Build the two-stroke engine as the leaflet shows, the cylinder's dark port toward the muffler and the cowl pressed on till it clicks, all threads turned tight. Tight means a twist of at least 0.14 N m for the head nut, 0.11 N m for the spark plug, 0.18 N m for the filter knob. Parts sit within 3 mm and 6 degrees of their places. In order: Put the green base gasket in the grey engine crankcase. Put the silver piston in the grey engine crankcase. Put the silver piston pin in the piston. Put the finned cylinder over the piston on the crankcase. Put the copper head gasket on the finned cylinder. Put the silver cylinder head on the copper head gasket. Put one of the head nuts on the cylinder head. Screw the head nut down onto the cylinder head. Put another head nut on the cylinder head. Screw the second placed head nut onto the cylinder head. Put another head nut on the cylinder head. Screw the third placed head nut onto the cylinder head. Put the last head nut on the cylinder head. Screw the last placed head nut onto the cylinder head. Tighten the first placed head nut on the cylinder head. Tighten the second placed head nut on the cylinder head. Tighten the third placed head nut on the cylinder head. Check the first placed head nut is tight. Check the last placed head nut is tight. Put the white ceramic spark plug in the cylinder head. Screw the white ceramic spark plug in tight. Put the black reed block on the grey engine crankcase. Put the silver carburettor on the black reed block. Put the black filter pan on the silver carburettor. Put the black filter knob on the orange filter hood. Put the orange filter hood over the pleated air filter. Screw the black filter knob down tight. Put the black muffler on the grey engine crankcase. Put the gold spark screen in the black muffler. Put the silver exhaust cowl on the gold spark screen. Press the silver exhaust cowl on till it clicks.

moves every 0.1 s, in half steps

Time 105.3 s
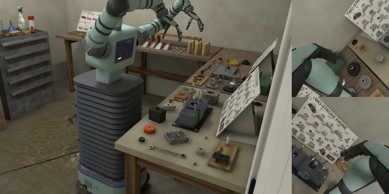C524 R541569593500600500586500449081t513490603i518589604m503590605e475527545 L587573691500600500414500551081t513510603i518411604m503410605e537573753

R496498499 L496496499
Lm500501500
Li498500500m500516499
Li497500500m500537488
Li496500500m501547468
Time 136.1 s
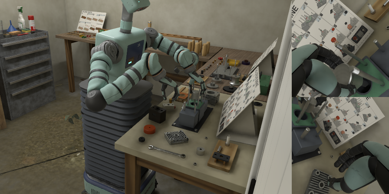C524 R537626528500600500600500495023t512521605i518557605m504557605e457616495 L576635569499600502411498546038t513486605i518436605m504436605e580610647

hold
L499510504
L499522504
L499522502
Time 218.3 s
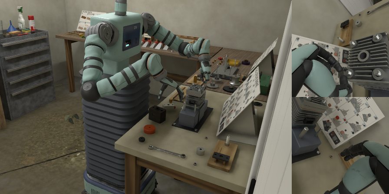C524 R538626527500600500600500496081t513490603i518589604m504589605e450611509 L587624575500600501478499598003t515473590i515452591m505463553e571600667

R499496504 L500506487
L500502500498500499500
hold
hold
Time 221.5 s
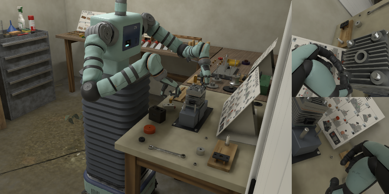C524 R538626528500600500600500496018t514518591i514560592m505536563e450612509 L587628573500600498478502598004t515473590i517453591m505462552e569603667

Rt500501500
Rt500504500i500499500
Rt500503499i500496498m500500499 Lt500495499i500505498
Rt500502500i499500500m500501500 L498500501500502500500t500499500i500501500
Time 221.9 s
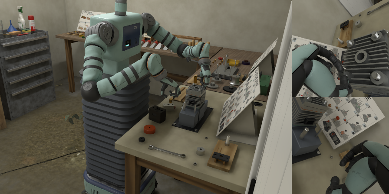C524 R538626528500600500600500496014t514520590i514557591m505536562e450612509 L587628573500600498478502598004t515473590i517452591m505462552e569603667

Rt500503499i500497499m500500499 Lt500501500i500499500
Rt500501501i500502501m500500501 Lt500502500i500498500
L499498502500498500500t500502500i500498500
Lt500503500i500497500
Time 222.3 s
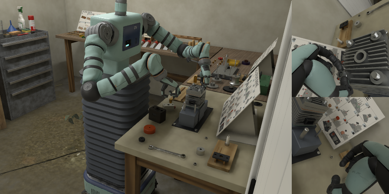C524 R538626528500600500600500496012t514522591i515557591m505536562e450612509 L587628573500600498478502598007t515475590i517451591m505462552e569603667

Rt500499500 Lt500504500i500497500
Lt500502500i500495500m500501502
Lt500499500i499496500m500501505
L493496502i498497500
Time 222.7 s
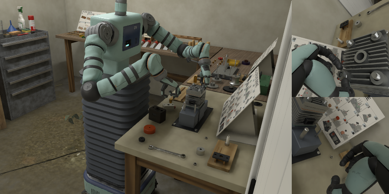C524 R538626528500600500600500496013t514522591i515557592m505537563e450612509 L587628573500600498478502598011t515478590i517446591m505463554e569603667

L481494500502500501500t500499500m500500505e496506493
L475492494504502499500m500500505
L486494483m500500505
L501496482
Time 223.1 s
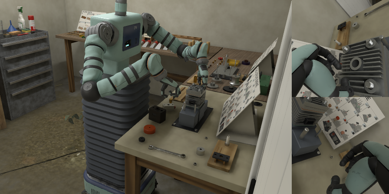C524 R538626528500600500600500496013t514521591i515557592m505537563e450612509 L583627571500600500479500598011t515477590i515445591m505463561e569603664

L516496496
L529496509
L537496509t499500500
L538498514i499500501
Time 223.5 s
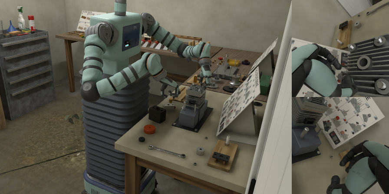C524 R537626527500600500600500496013t514521591i515557592m505537563e450612509 L587627571500600500479500598012t523478591i515445591m505463562e570602663

L520500537t490499500
L505502552t487499499
L489500530t490499499
L474498503t498500500
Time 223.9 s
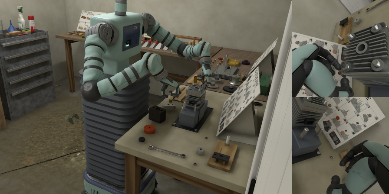C524 R539626528500600500600500496013t514521591i515557592m505537563e450612509 L588628577500600500479500598011t513477590i514444592m505463562e570603669

L459494496t501500500
L457494491
L478496470i501506497
L506498460
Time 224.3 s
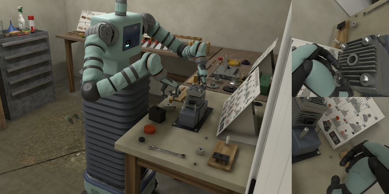C524 R537626528500600500600500496013t514521591i515557592m505537563e450612509 L582627573500600500479500598011t514477590i514444592m505463562e569603666

L524498482i500501499
L532498504
L538498507i500500501
L536500511
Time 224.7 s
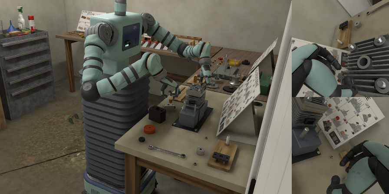C524 R537626528500600500600500496013t514521591i515557592m505537563e450612509 L587627571500600500479500598013t523479591i514445591m505463562e570602663

L519502533t493497500
L502504547t490496499
L484502524t495498499
L470498501t498500500
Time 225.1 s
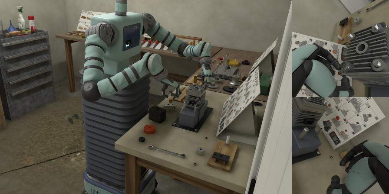C524 R539626528500600500600500496013t514521591i515557592m505537563e450612509 L588628577500600500479500598010t515477591i515444592m505463562e570603669

L461494498
L460494494e492512493
L481496473i501505498
L506498460
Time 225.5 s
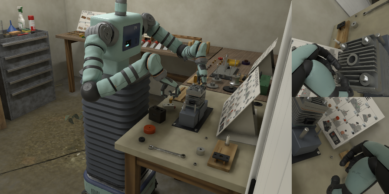C524 R537626528500600500600500496013t514521591i515557592m505537563e450612509 L582627574500600500479500598011t514477591i514444592m505463562e569604666

L523498480i500500499
L532498504
L538498507
L536500511
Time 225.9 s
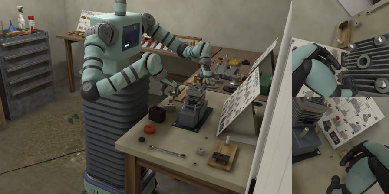C524 R537626528500600500600500496013t514521591i515557592m505537563e450612509 L587627571500600500479500598014t522480592i515444591m505463562e570602663

L519502533t491496498
L497504543t491495497i500500501
L480500525t498498499
L468494503
